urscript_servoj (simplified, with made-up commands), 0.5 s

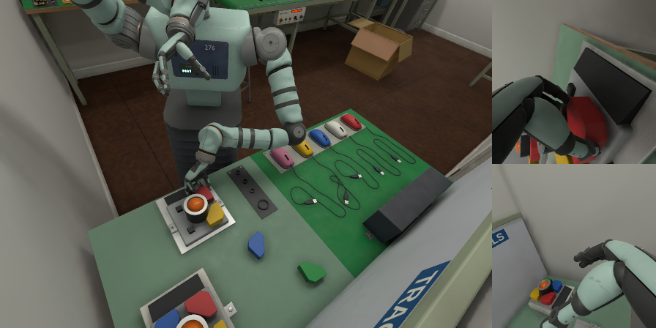R joints 140 45 -90 131 109 -111 -134, 379 3 460, 68 51 -53, 60 -80 0, 81, tips 13 -10 103, 18 89 104, 3 90 105. L joints 44 28 -69 115 33 -88 46, 405 4 52, 45 25 -86, -52 86 -2, 38, tips 12 -4 105, 12 -71 105, 6 -38 53. Torso joints 358. Base. Camera 824 80 742, -62 11 -78, 5 99 9
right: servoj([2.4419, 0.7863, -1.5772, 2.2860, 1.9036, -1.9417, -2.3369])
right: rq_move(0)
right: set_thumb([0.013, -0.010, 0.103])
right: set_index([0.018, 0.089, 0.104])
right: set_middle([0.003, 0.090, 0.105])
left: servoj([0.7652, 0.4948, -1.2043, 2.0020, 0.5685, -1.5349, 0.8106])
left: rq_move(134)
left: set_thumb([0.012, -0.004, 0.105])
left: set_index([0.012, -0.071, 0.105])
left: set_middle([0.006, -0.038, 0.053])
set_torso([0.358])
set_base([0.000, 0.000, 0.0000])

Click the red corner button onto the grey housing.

right: servoj([2.4328, 0.7868, -1.5775, 2.2794, 1.8954, -1.9398, -2.3453])
left: servoj([0.7523, 0.4937, -1.2223, 1.9652, 0.5301, -1.4821, 0.8007])
left: rq_move(180)
left: set_thumb([0.014, -0.030, 0.102])
left: set_index([0.015, -0.046, 0.101])
set_base([0.000, 0.000, 0.0001])
